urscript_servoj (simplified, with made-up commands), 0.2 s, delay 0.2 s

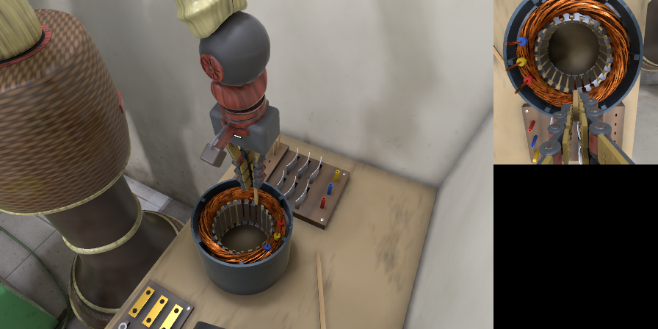R joints 45 22 40 91 15 27 -101, 438 -347 206, 8 8 -99, -69 73 0, 6. Torso joints 392. Camera 335 -710 684, 16 63 -76, 95 -29 -4
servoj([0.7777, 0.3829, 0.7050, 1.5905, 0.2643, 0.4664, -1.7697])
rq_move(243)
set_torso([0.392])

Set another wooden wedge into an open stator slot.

servoj([0.7788, 0.4207, 0.7261, 1.5666, 0.2864, 0.4339, -1.7944])
rq_move(255)
